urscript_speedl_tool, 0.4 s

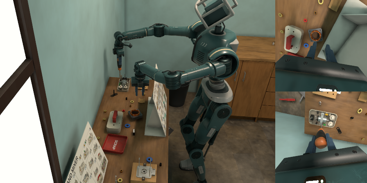R -118 1063 1942, 0 100 2, 32 2 -95, 31. L 34 1092 1571, 0 100 1, 100 0 9, 30. Base. Camera 1275, 1 56 83, 100 -2 0

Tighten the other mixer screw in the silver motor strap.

speedl(in_tool([0.003, 0.007, 0.001, 0.00, 0.00, -2.21]), a=5) # right
rq_move(255) # right
speedl(in_tool([0.000, 0.000, 0.000, 0.00, 0.00, 0.00]), a=5) # left
rq_move(185) # left
set_base([0.000, 0.000, 0.000])
